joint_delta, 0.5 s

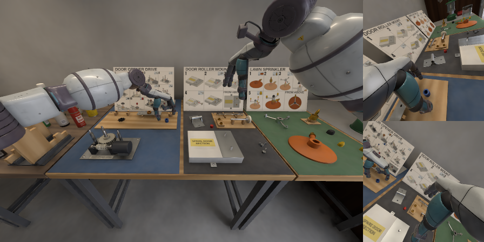R joints 112 52 -44 114 -116 103 -133, 730 -258 260, 0 0 -100, 100 0 0, 119, tips 21 -14 152, 30 130 154, 6 130 155. L joints 126 33 -90 75 114 -56 -22, 878 34 57, -15 -13 -98, -50 87 -4, 50, tips 21 -9 153, 21 -106 155, 9 -54 92. Torso joints 284. Base. Head -5 34. Camera 264 -7 430, 82 -7 -57, -8 -100 0

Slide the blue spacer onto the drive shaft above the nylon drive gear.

Rt500500500 L494509484522465541562489t500493500i500508500m500500499 B500500500 E499500
